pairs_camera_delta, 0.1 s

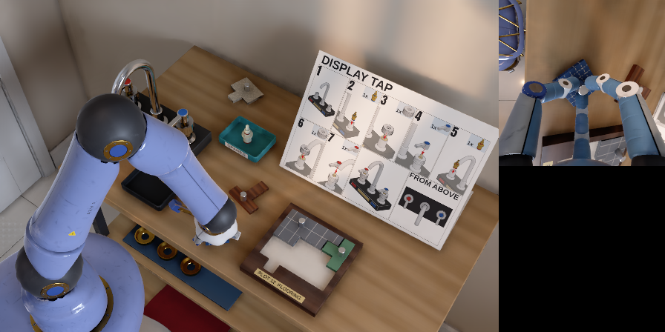R -75 140 1387, -6 21 98, 79 -59 18, 10, tips 0 -12 144, 12 7 144, -12 7 144. Base. Camera 1212, 0 -61 -79

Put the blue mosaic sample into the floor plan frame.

position x=+0 y=-5 z=-7 rotation rx=+0.1 ry=+0.0 rz=+0.0 grip=-10 thumb thumb_x=+0 thumb_y=+11 thumb_z=-6 index index_x=-15 index_y=-9 index_z=-10 middle middle_x=+15 middle_y=-9 middle_z=-9 | base forward=+0 left=+0 turn_left=+0.0
